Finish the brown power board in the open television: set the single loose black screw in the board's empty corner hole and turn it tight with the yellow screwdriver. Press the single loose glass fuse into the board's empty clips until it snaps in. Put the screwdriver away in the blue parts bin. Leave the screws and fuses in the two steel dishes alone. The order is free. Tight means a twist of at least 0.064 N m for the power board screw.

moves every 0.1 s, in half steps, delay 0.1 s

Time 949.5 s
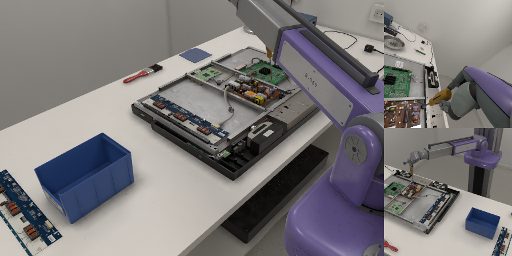C537 R567623550517599503597483517003t515529622i516561622m507533570r492529564l482531557e540582516

hold
hold
R487482495
R467470491500496500500
R448474487496484499500
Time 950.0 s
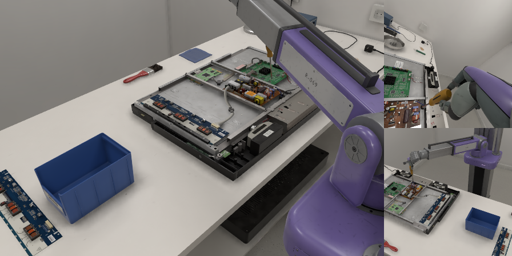C537 R565621549517599503597483517003t515529622i516561622m507533570r492529564l482531557e538579515

R433486484491472498500
R416494481491466498500
R403498478490462500500
R397500475490462500500
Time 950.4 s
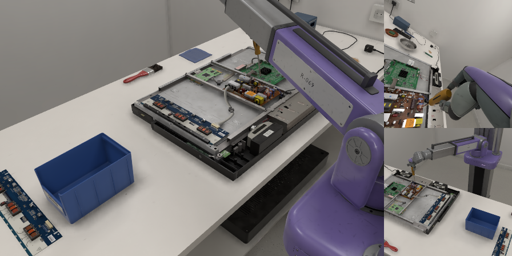C537 R549618546518598501591483538003t515529622i516561622m507533570r492529564l482531557e525578508

R396500473490464500500
R396502471490464500500
R395502467490462500500
R398502462491464498500
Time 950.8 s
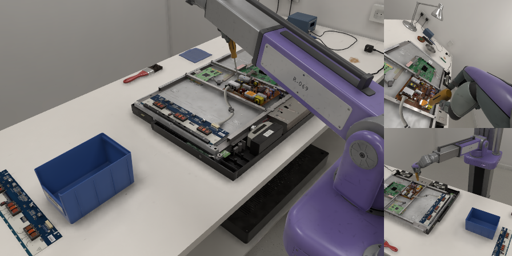C537 R526619540519598498577486562003t515529622i516561622m507533570r492529564l482531557e509577499

R397500457493464495500
R400500452493464495500
R403502449491462496500
R403502449491462496500
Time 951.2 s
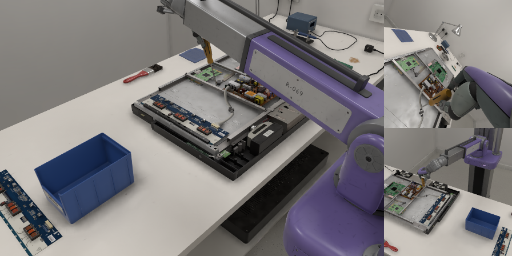C537 R502620529524597498554488583003t515529622i516561622m507533570r492529564l482531557e494578486

R405502447493464495500
R406500444493464495500
R407500440491464496500
R413500435493464495500
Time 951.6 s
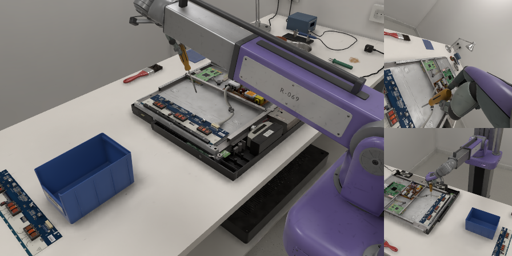C537 R481620517529596500529492595003t515529622i516561622m507533570r492529564l482531557e481578474

R416502432496464493500
R417502428496464493500
R421502425496466493500
R422500422496464493500
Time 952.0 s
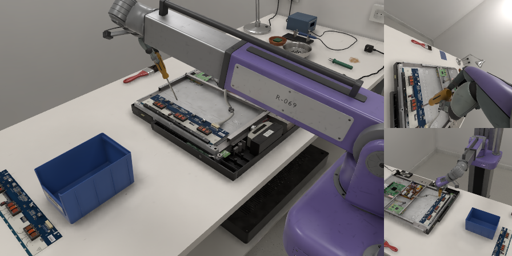C537 R465621504534594505506493600003t515529622i516561622m507533570r492529564l482531557e469579458

R423500424496464493500
R426502422494466493500
R429502417496466493500
R433502414498464492500
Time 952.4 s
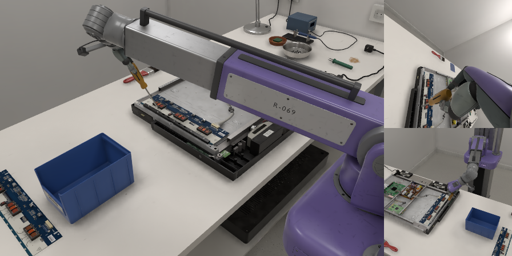C537 R448622488538592512479496598003t515529622i516561622m507533570r492529564l482531557e460579442

R436502411498464492500
R440500409500466492500
R443500406500466492500
R447502403500464492500
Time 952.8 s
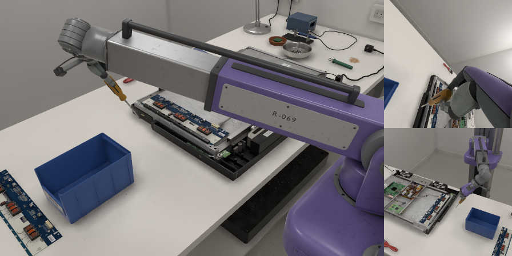C537 R433622469540589522454498589003t515529622i516561622m507533570r492529564l482531557e452580424

R449504406500464492500
R451508412502464491500
R457514423500466492500
R466526438499476494500
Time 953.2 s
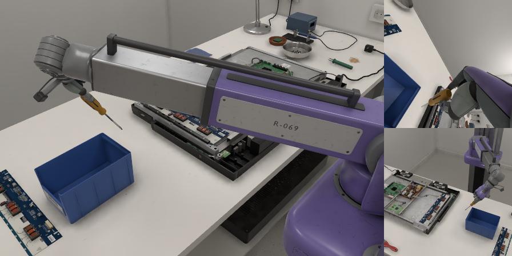C537 R422624449538586534433501574003t515529622i516561622m507533570r492529564l482531556e448583407

R476534456500488498500
R486536474
R498532490
R502518500
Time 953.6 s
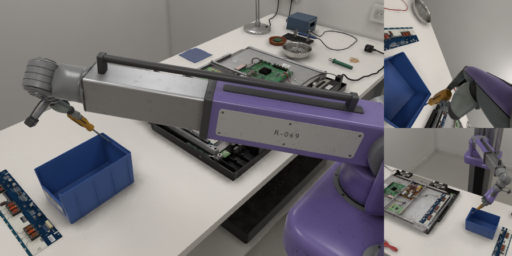C537 R417632441537585537427502568003t515529622i516561622m507533570r492529564l482531556e446589402

hold
hold
R504498499
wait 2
R502496502
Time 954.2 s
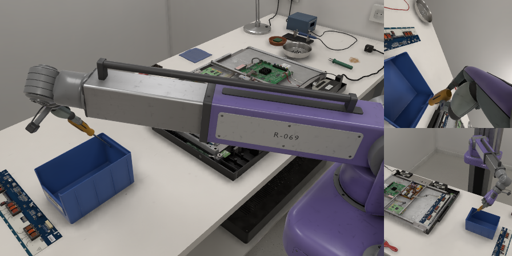C537 R417633441537585537427502568003t515529622i516561622m507533570r492529564l482531556e446590402

hold
hold
R504498501
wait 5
R504512501
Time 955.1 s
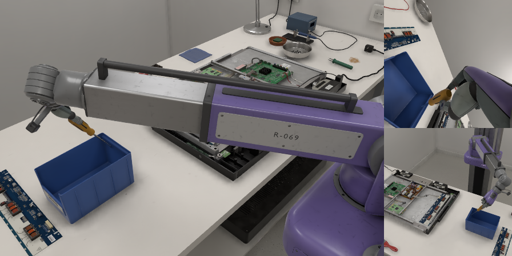C537 R417633441537585537427502568003t515529622i516561622m507533570r492529564l482531556e446590402

R507532503498500502500
R507554505
R509568506497500503500
R511574506497500503500
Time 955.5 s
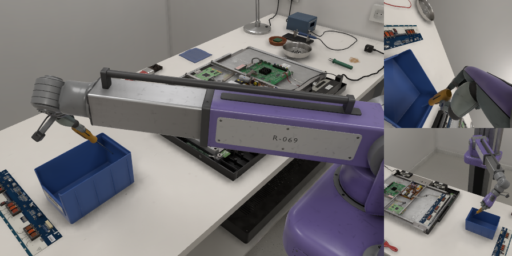C537 R418645442536586536427503568003t515529622i516561622m507533570r492529564l482531556e448599403

R511572506497500503500
R507558505497500503500
R504544501497500503500
R491532488495500505500
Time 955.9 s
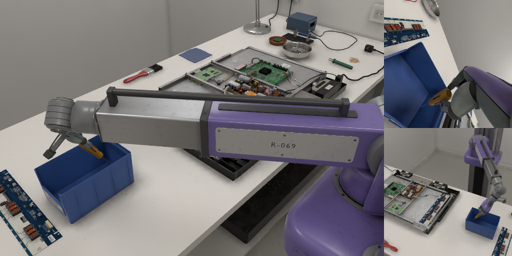C537 R419658443535588534427503568003t515529622i516561622m507533570r492529564l482531556e450610405

R478528474493500506500
R471528469493500506500
R471532471493502506500
R474536473493502506500
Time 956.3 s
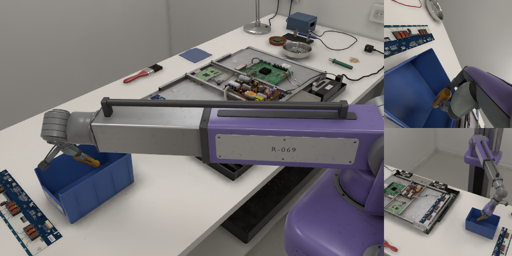C537 R413665437532590529427503568003t515529622i516561622m507533570r492529564l482531556e445615402

R474538475491502506500
R477540476491502506500
R479542478491502506500
R482542481493502506500
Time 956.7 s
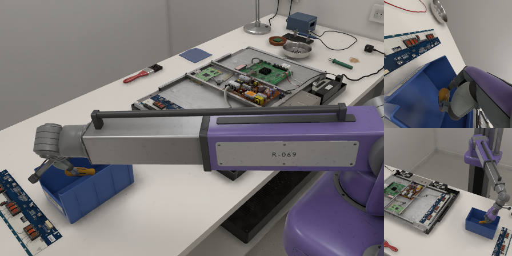C537 R407675431529593523428505569003t515529622i516561622m507533570r492529564l482531556e441622399

R485544485493502506500
R487548486491502508500
R489548488491502508500
R494542491493502506500
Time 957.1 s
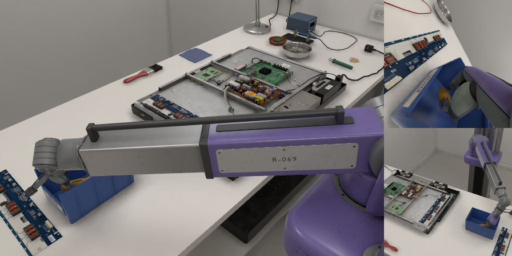C537 R404685428526595518429505570003t515529622i516561622m507533570r492529564l482531556e438630399

R497534495495502505500
R499526496
R500520498497500503500
R500508500497500503500
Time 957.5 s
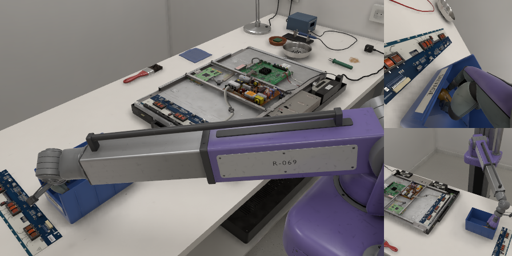C537 R403692427524596516430506571003t515529622i516561622m507533570r492529564l482531556e438635399

hold
hold
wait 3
Rt503517494i503483495
Rt499500500i499500500r500500499
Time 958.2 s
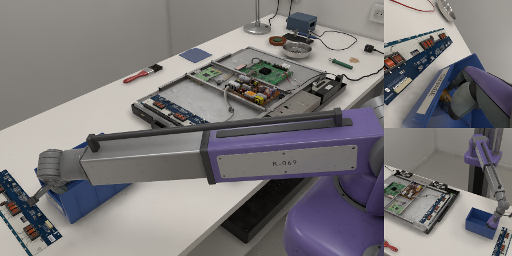C537 R403692427523596515430506571003t515529622i516561622m507533570r492529564l482531556e438635399

Rt500499500i500501500r500500499
Rr500500501
Rt500500499i500501500r499500500
Rt500500499r499500500
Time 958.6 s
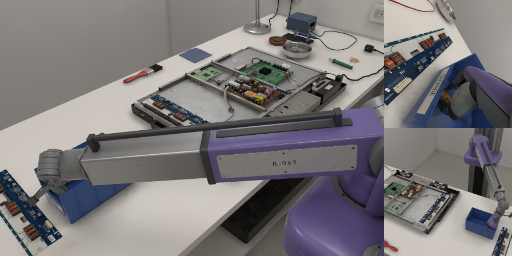C537 R403692427523596515430506571007t514526622i516564622m507533570r492528564l482531556e438636399

Rt500496499i499504500m500500501r500500501l500500501
Rt500494500i499508501m500502505r500501505l500500502
Rt500493501i499510501m500501510r500501506l500500508
Rt501497501m499502512r499503507l501500508
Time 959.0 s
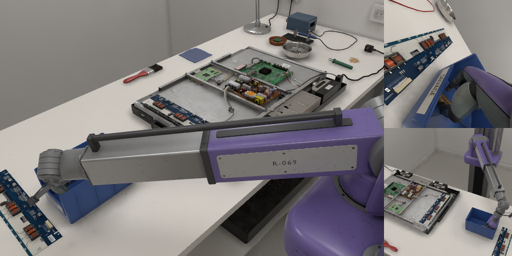C537 R403692427523596515430506571016t514522621i515571623m507534574r492529568l482530559e438635399

Ri500503500m499501507r500501505l500502510
Rm500502505
Rm500501503r500501503l500501505
Rm500501503r499501503l500501503
